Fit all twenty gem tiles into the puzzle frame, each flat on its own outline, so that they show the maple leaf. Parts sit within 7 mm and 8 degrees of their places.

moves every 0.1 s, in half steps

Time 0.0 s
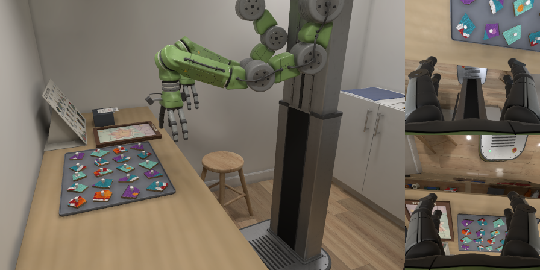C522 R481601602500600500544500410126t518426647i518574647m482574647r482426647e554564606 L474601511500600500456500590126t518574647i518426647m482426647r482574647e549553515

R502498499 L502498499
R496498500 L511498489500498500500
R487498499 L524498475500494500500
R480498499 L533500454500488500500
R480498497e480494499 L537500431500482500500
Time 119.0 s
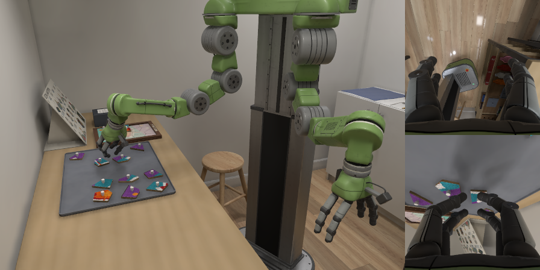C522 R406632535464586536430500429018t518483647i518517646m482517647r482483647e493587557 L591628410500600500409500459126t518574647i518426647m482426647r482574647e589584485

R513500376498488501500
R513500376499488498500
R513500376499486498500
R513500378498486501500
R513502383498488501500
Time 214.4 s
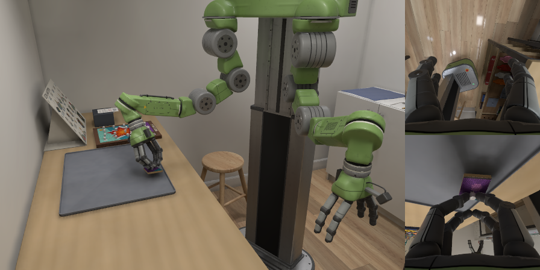C522 R453637516539587469563500578008t518489647i518513647m482506645r482492644e500589565 L591628410500600500409500459126t518574647i518426647m482426647r482574647e589584485

R501476502
R500490500
hold
hold
R492488518500510500500
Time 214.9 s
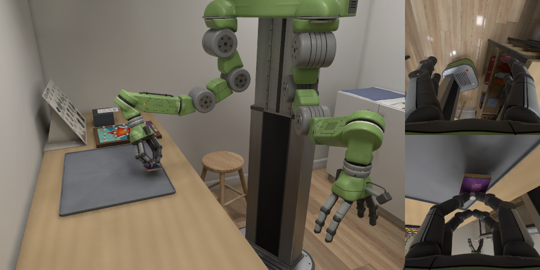C522 R453634516539587469563500578008t518489647i518513647m482506645r482492644e500587565 L591628410500600500409500459126t518574647i518426647m482426647r482574647e589584485

R481478538500520500500
R471478561500530500500
R462484578500536500500
R457490595500544500500
R451494608500552500500
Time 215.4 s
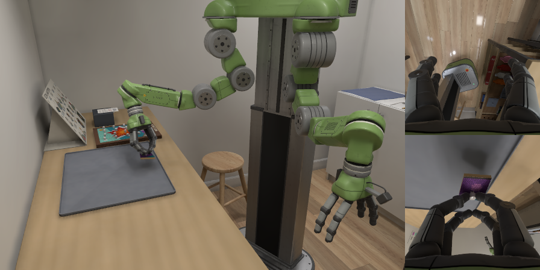C522 R443630535526586457585500553008t518489647i518513647m482506645r482492644e502585570 L591628411500600500409500459126t518574647i518426647m482426647r482574647e589584485

R452496616502556499500
R454498620502558499500
R459498622502558499500
R461498623502560499500
R467500626502562499500
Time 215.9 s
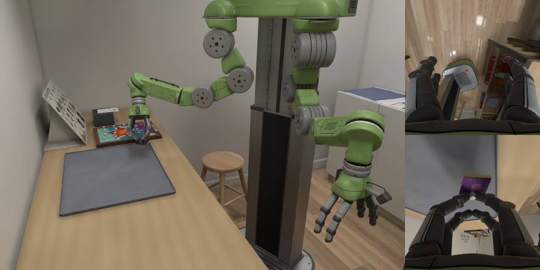C522 R431630566502586450600499502008t518489646i518513647m482506645r482492644e503586576 L591628410500600500409500459126t518574647i518426647m482426647r482574647e589584485

R473500625503564501500
R477500626503566501500
R484500625502566499500
R490500625502566499500
R496502623502566499500
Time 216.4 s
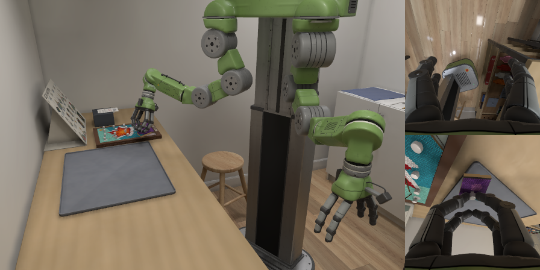C522 R425630599475587457584498446008t518489646i518513647m482506645r482492644e504588582 L591628411500600500409500459126t518574647i518426647m482426647r482574647e589584485

R502504618502564499500
R509508607502560499500
R511514591502550499500t500504499i500492497
R511522569502540499500
R506528541502528499500
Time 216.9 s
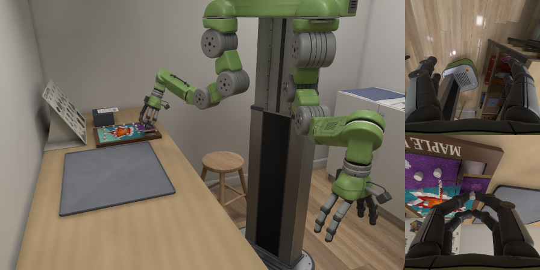C522 R427634623459587472552497415008t518488647i518512647m482506645r482492644e505590586 L591628411500600500409500459126t518574647i518426647m482426647r482574647e589584485

R503530518503514501500
R501520504503506501500t500504498i500493497m500500499r500501500
R500508500i500494497m500501500r500500501
R500500500t500503498
Rt500504498m500499500r500501499
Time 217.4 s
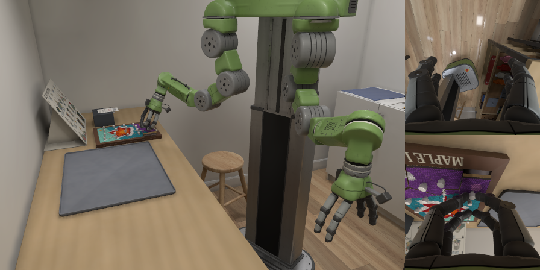C522 R427637624458587475548498413008t518488647i518512646m482507645r482492645e506592585 L591628411500600500409500459126t518574647i518426647m482426647r482574647e589584485

Ri500493498r500502499
R502502499503502501500t500505499
R503504497505502502500t500505498
R503506497505502502500i500493497
R502508499
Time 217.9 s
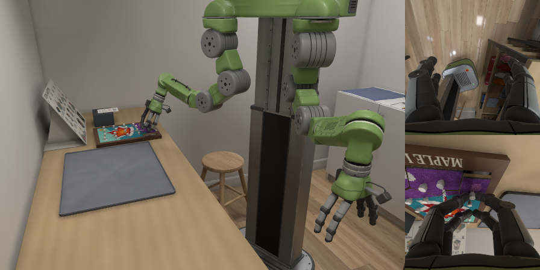C522 R427638623457587478548501412008t518488647i518512647m482507645r482492645e508593583 L591628411500600500409500459126t518574647i518426647m482426647r482574647e589584485

R500510500
R501512502
R501510502
R501506502
hold
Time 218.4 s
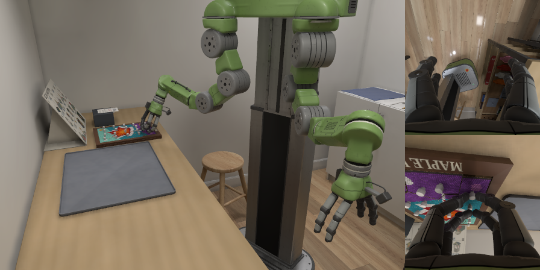C522 R427641623456587478547501412008t518488646i518512646m482507645r482492645e508594583 L591628411500600500409500459126t518574647i518426647m482426647r482574647e589584485

R502500499t500504499i500495498
R502500499t500501500i500498500r500501500
R500502500t500499500i500501500m500501500r500499500
Rt500499500i500501500m500502500r500498500
Rt500498500i500502500m500503500r500497500
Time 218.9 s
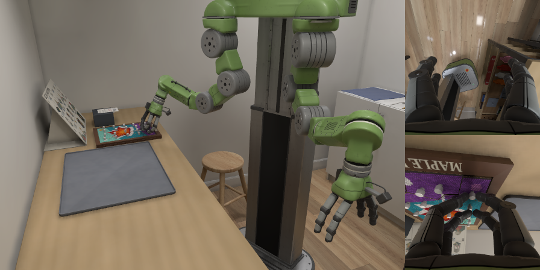C522 R427641623456587478547501412011t518487647i518514647m482508645r482491645e508594583 L591628411500600500409500459126t518574647i518426647m482426647r482574647e589584485

Rt500498500i500502500m500503500r500497500
Rt500497499i500503499m500503500r500497500
Rt500498500i500502500m500506501r500496501
R503496501i500502500r500495501
R503480501t500499500m500505501r500496501
